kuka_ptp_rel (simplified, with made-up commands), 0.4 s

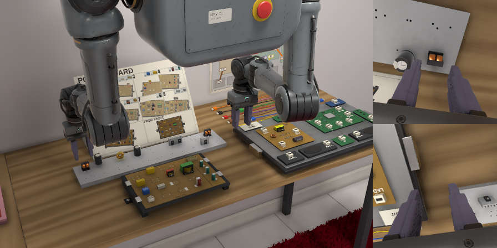R joints -15 -4 16 105 -26 -89 9, 327 -301 101, 0 0 -100, 0 100 0, 39. L joints 6 -3 -3 77 17 -82 -14, 456 232 62, 0 0 -100, -1 100 0, 38. Torso joints 656. Base. Camera -787 451 840, 79 -38 -49, -45 -89 -2

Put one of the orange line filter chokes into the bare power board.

R: PTP_REL {A1 1.49, A2 -0.44, A3 3.36, A4 -2.29, A5 -0.76, A6 0.87, A7 -2.55}
